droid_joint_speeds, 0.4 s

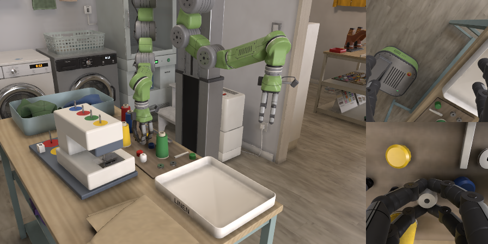R joints -54 9 14 69 143 113 104, 336 156 805, 0 0 -100, -6 100 0, 0, tips 19 -5 147, 18 7 147, -18 6 147, -18 -7 147. L joints 95 -22 78 58 119 149 -123, 47 587 997, 0 0 -100, 84 55 0, 126, tips 18 74 147, 18 -74 147, -18 -74 147, -18 74 147. Torso joints 799. Base. Camera 983 1244 1422, -58 -72 -39, -78 62 1

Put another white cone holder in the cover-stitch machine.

[0.00, -0.03, 0.05, 0.05, -0.05, 0.09, -0.05, 1.00, -0.002, 0.018, -0.009, 0.000, -0.026, -0.015, 0.000, -0.026, -0.016, 0.000, 0.027, -0.015, 0.00, 0.00, 0.00, 0.00, 0.00, 0.00, 0.00, 0.00, 0.000, 0.000, 0.000, 0.000, 0.000, 0.000, 0.000, 0.000, 0.000, 0.000, 0.000, 0.000, 0.000, 0.000, 0.000, 0.000]
